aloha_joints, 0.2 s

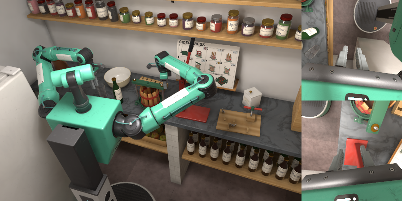R joints 119 51 -111 110 -75 84 130, 548 -259 279, 5 0 -100, 96 26 5, 42. L joints 115 35 -72 131 127 -99 4, 317 101 400, 0 -2 -100, -99 14 0, 21. Torso joints 708. Base. Camera -681 -702 1341, 67 31 -67, 32 -94 -11
[2.004, 0.610, -1.250, 2.279, 2.217, -1.719, 0.074, 0.19, 2.071, 0.896, -1.936, 1.921, -1.314, 1.472, 2.265, 0.38, 0.708, 0.000, 0.000, 0.000]

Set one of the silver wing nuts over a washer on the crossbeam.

[2.003, 0.610, -1.251, 2.276, 2.215, -1.721, 0.072, 0.19, 2.071, 1.061, -1.933, 2.013, -1.358, 1.515, 1.943, 0.38, 0.708, 0.000, 0.000, 0.000]
